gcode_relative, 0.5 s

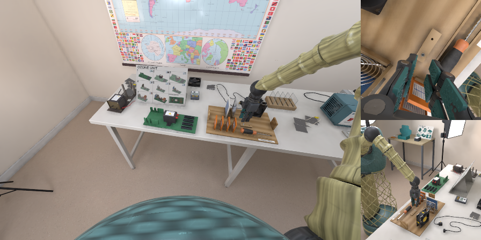R 753 -471 90, 0 0 -100, -100 0 0, 25. Camera 131 -5 731, 70 -4 -72, -5 -100 0

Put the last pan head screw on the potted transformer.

G91 G1 X0.1 Y0.0 Z-4.8
